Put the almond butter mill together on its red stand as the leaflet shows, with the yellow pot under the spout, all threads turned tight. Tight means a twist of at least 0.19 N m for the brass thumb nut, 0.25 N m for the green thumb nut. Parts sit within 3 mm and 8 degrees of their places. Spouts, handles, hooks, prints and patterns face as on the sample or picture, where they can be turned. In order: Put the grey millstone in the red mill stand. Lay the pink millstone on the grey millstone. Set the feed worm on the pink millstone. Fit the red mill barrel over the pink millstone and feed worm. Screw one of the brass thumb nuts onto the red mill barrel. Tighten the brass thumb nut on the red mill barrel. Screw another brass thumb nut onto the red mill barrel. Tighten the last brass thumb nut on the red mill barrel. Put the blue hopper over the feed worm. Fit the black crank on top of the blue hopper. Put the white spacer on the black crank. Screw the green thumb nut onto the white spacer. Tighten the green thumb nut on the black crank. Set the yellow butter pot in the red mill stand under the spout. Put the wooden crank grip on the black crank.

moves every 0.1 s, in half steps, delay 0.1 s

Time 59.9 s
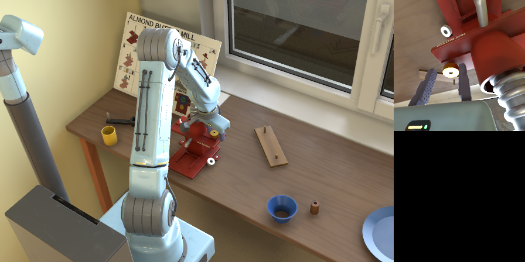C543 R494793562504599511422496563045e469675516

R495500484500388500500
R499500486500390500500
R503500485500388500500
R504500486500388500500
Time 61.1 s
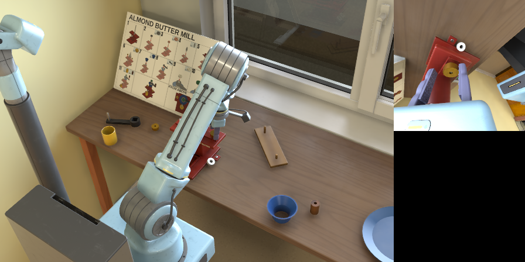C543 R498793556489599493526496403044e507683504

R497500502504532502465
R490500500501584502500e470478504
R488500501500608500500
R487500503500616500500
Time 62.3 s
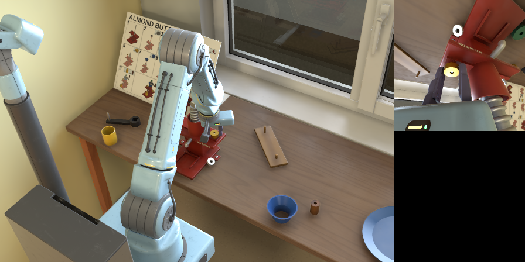C543 R493794560501599512400500506027e479674512

R509500511500614500500
R509500508500610500500
R508500504500570500500
R504500502500528500500
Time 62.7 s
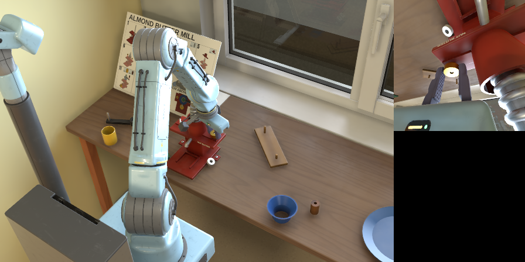C543 R495794562510599507440500580027e463676519

hold
hold
R500500500501496502518
R498500501505486503500
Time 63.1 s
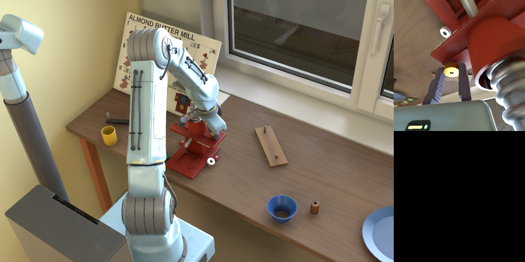C543 R495794563511599506450500587027e461677520

R493500498505450503500
R489500493502410503500
R489498489501390502500
R492498486501388502500
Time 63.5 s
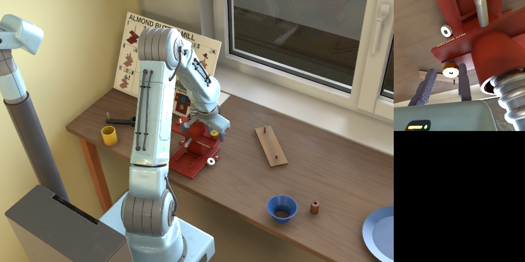C543 R494794562505599511422497563045e470675516

R496498485501388502500
R500500484500390500500
R503502485500390500500
R504500486500390500500e556512481
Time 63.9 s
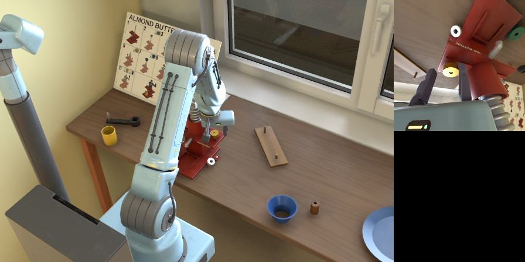C543 R493793559494599511402496483045e486674509

R509500488500388500500e553516484
R509500488498388501500e551520488
R514500492498390501500
R516500495500390500500
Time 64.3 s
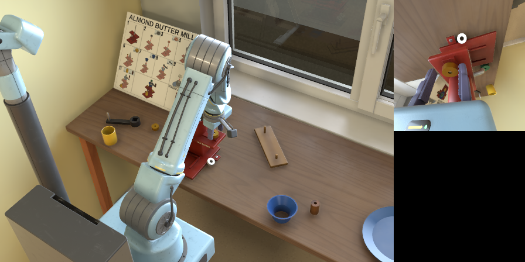C543 R494793556487599502447495415045e498678506

R517502499503390500500
R514502502503394500460
R509500505506426501460
R501500504507470502460
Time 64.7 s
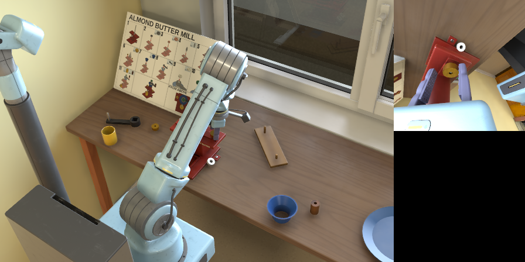C543 R498794556489599493526496404042e507682505

R494500502504532502469
R489502499501584502500
R487502500501608502500
R487502503500616500500
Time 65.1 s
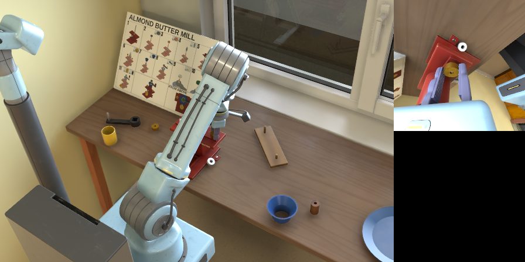C543 R497794556488599498511499401027e506681504

R488502507500616500500
R489502509500616500500
R491502512500616500500
R494502512500614500500
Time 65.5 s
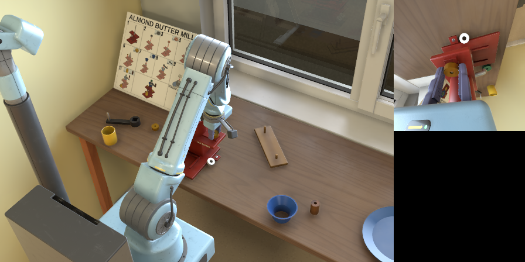C543 R494794557491599508430499428027e495676506

R498502514499616498500
R501502514499614498500
R504502515500616500500
R506502513500616500500
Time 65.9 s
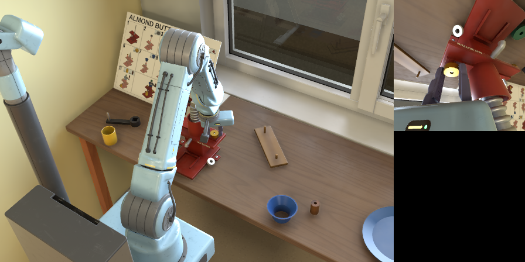C543 R493794560501599512400500507027e479674512

R509502511500614500500
R510502510500608500500e423520535
R509500505500570500500
R504500502500528500500
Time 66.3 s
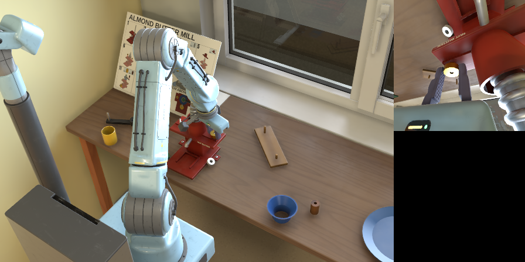C543 R494794562510599507440500580027e462677519

hold
hold
R500500500501496502517
R498500501504486502500
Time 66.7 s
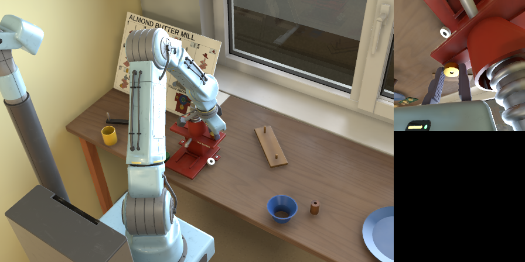C543 R495794563511599506451500587027e460678520

R493500498505448503500
R489500493504408505500
R491498489502390503500
R492500486501388502500
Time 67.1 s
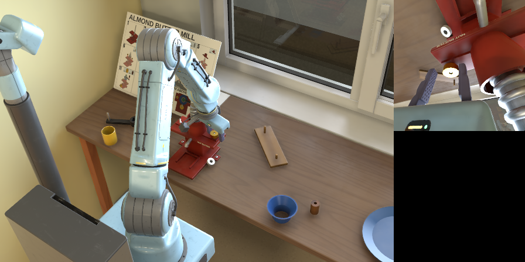C543 R494794562505599511423497563044e469675516

R494500487500390500500
R500500484500388500500
R503500485500388500500
R506500485500390500500
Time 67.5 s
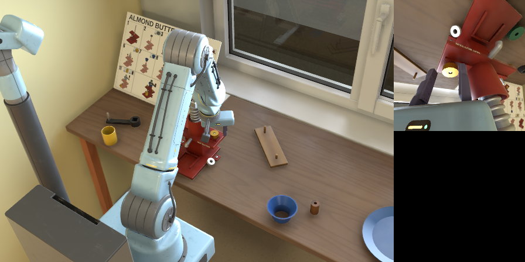C543 R492794559494599511402496483044e486675510

R509500488500388500500
R511500489500390500500
R514500492500390500500
R515502493500388500500
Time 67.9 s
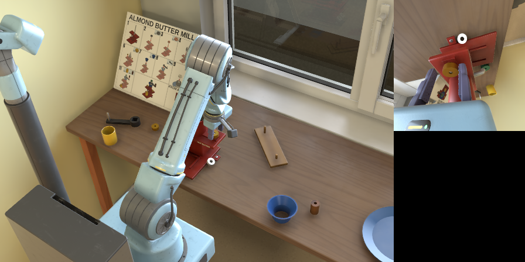C543 R494794556488599502447495416045e498678506

R514500499501390502500
R514500502501396502460
R509502505506426501460
R502502506507470502460
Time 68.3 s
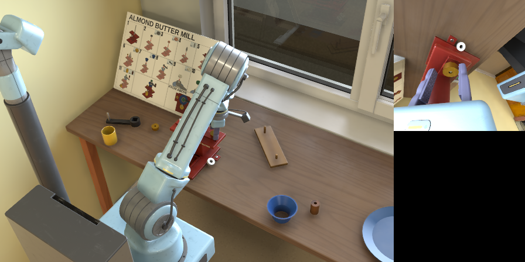C543 R497794556489599493526496404044e507683504

R494500502504532502464
R490500500501584502500e468478502
R488500501500608500500e454472506
R487500503502614499500
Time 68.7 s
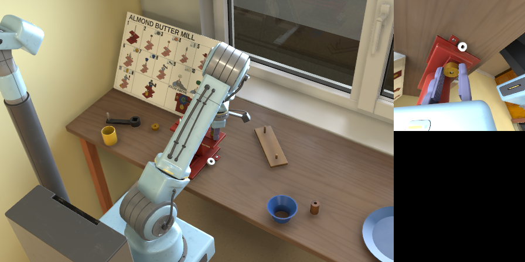C543 R497794556488599498510499400028e506681504

R488500507500614500500
R489500509500616500500
R493500511500614500500
R494500512499614498500
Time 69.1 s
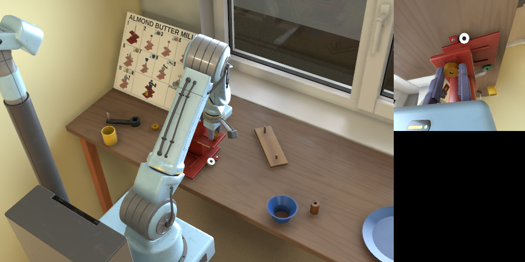C543 R494794557491599508430499428027e494676507

R497500512499616498500
R500500513500616500500
R503500513500616500500
R507500512500614500500
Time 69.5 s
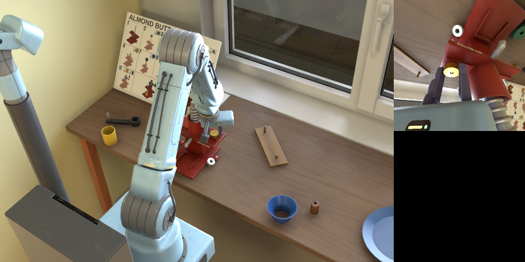C543 R493794560501599512400500507027e479674512

R509500511500614500500
R510500510500610500500
R508500504500572500500
hold
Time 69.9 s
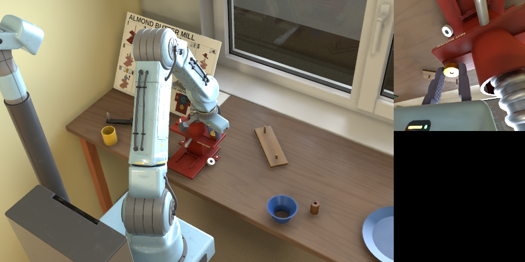C543 R495794562510599507441500580027e463677519

R502500499
R502500499500500500500
hold
R502500499500500500517
R500500500501498502500
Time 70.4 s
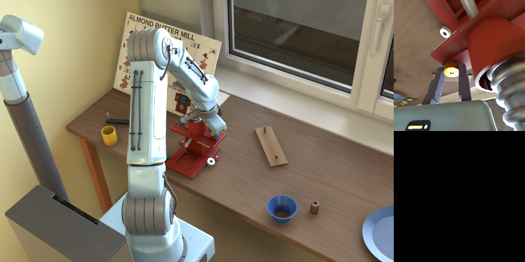C543 R495794563511599506450500587027e461677520

R498500501504490502500
R493500498505452503500
R489500493504412505500
R491498489501394502500
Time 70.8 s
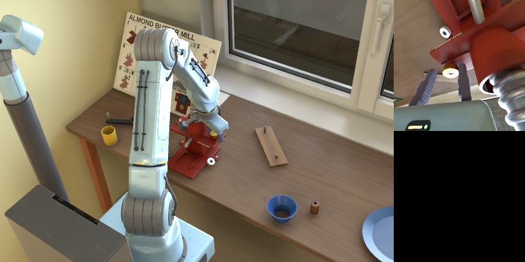C543 R494794562506599510431497572044e465676518

R490498487500388500500
R493498485500388500500
R500500484501390502500
R503500485500390500500
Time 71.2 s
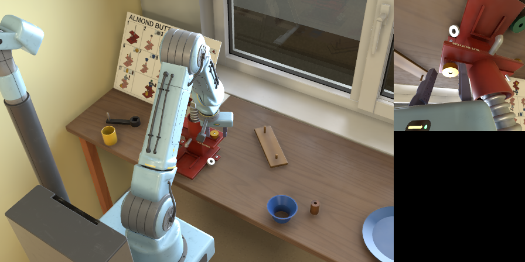C543 R492794559496599511400496496044e481674511

R506500485500388500500
R509500488500390500500e554514485
R511502489498390501500e550518489
R512500493500388500500e548520490
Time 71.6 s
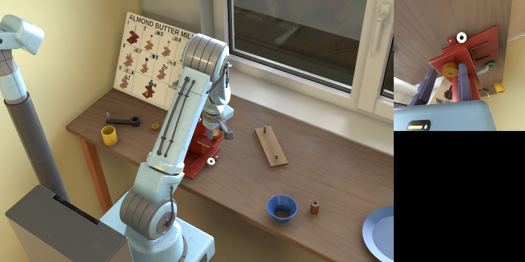C543 R494794556488599504436495423044e495677507

R515500493500388500500e544522491
R516500498501388502500e539522495
R514502502503394500460
R509502505506424501460
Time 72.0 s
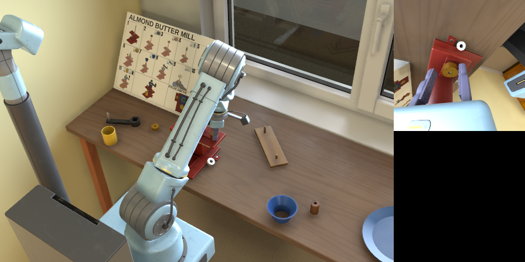C543 R497794556488599494516496401044e505681505

R502502506505464503460
R497500502504524502464
R492500499503578500500
R488500501502604499500
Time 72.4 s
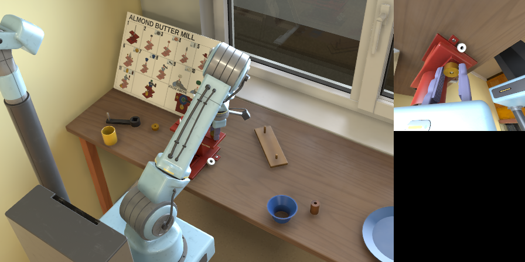C543 R497794556488599496524499403027e508683504

R488500501500608500500
R489500506500608500500
R491500507500608500500
R492500509500606500500
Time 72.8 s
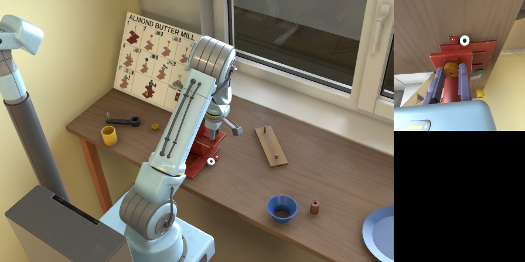C543 R494794557489599505446499416027e499678506

R495500509500606500500
R496500511500606500500
R499500511500606500500
R501500512500606500500
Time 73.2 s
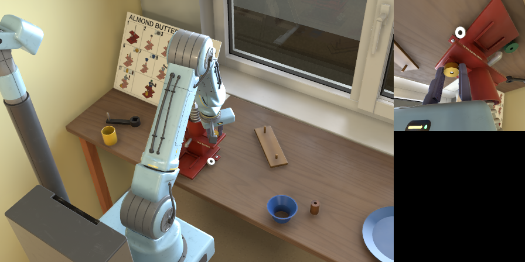C543 R493794559497599511402499481027e486675510

R503500510499606498500
R506500511499608498500
R509500511500606500500
R508500507500570500500
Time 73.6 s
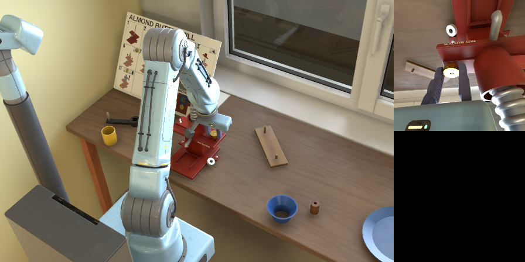C543 R494794561507599510416500555028e471675516

R504500502500528500500
hold
hold
R502500499500504500512
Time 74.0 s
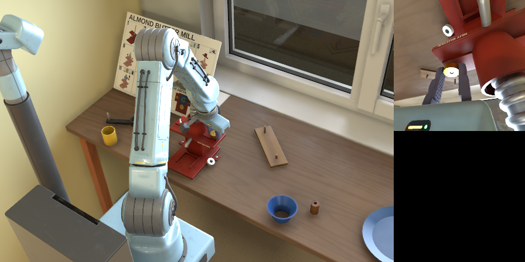C543 R494794562509599508429500571027e465676518

hold
hold
hold
hold
hold
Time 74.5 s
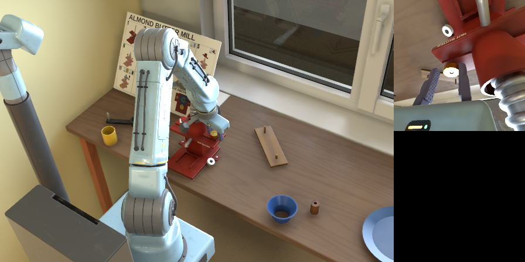C543 R494794562509599508431500572039e465676518

R500476497
R495456491
R475458461
R452478436
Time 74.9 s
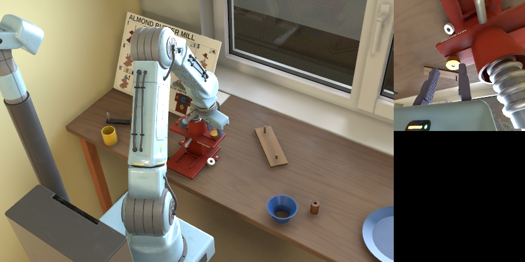C543 R493788560509599508431500572039e464673515

R435492431
R423498441498502501500
R414500478
R408500516500502500500
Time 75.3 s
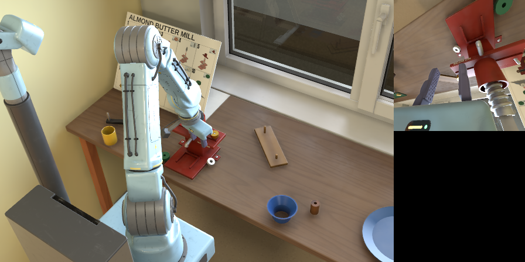C543 R479786547509599508432500573039e456666506

R409502543
R415504557500502500500
R420508566
R428512570500502500505e439538533
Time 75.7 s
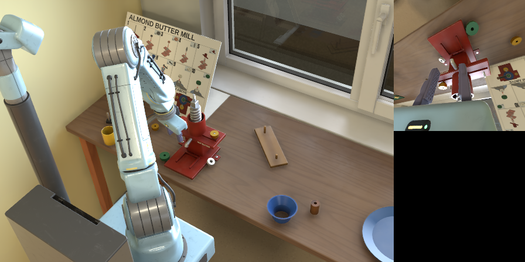C543 R460787557509599508433500574039e442668508

R434522575
R442532579500502500500
R458542582
R466548583500502500500
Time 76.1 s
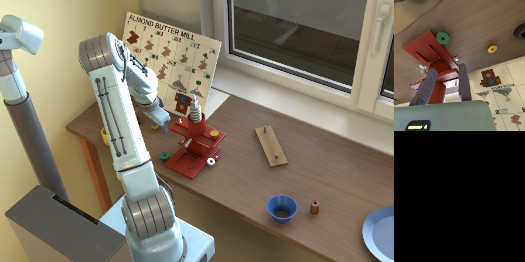C543 R446792574510599507434501575044e430678516

R473554582
R480558582501502502500
R485558581
R487554577500502500500
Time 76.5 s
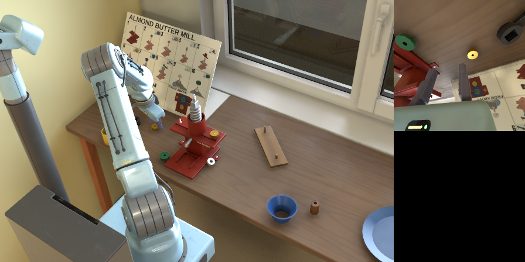C543 R441804592510599507435501576044e426694529

R487542561
R493530543
R499514521
hold
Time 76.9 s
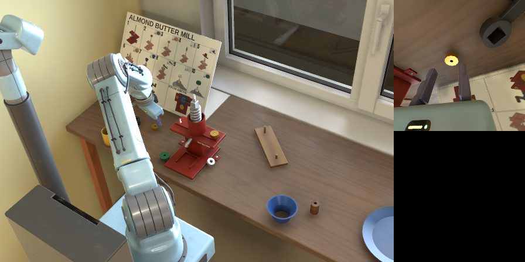C543 R438813604510599507435501576044e425709538

hold
hold
hold
R500518500
R502534499500498500500
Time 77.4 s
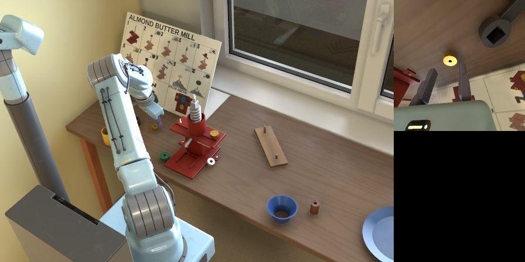C543 R438813604510599507435501576044e425709538

R502536496
R503524495501498502500
R503514495
hold
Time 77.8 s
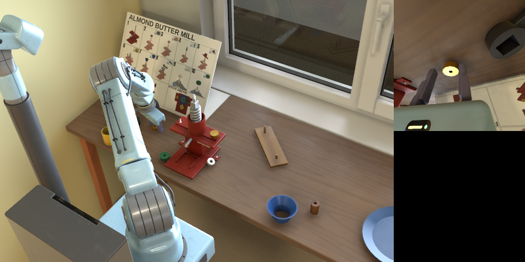C543 R439820603509599508434500575044e426713540

hold
R500498500500500500460
R501500502500500500460
R500500500500500500460
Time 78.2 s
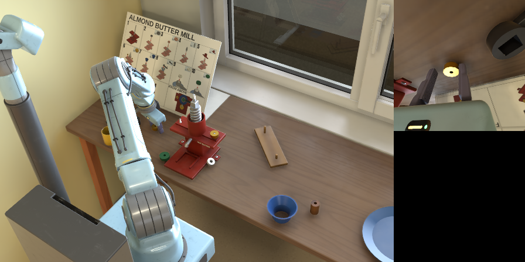C543 R439820603509599508434500575040e426713540

R500500500500500500464
hold
hold
hold
